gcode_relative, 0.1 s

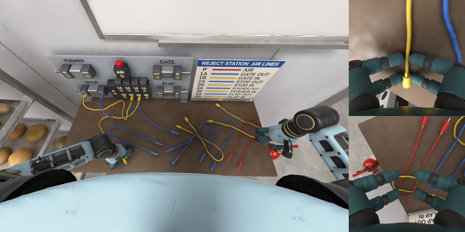R 287 -387 131, 0 0 -100, 29 96 0, 20, tips 19 -18 109, 19 18 109, -19 18 109, -19 -18 109. L 234 265 -8, 0 0 -100, 72 -70 0, 6, tips 18 10 108, 19 -12 108, -19 -13 108, -19 13 108. Base. Head 1 62. Camera 115 -1 675, 47 1 -88, 2 -100 0

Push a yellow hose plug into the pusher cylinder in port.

T1 G91 G1 X0.0 Y0.0 Z0.0 A0.0 B0.0 C0.0 S20.4
T2 G91 G1 X0.0 Y0.0 Z0.0 A0.0 B0.0 C0.0 S0.0
T2 M100 (thumb) 0.0 -1.3 0.1
T2 M100 (index) 0.0 1.2 0.1
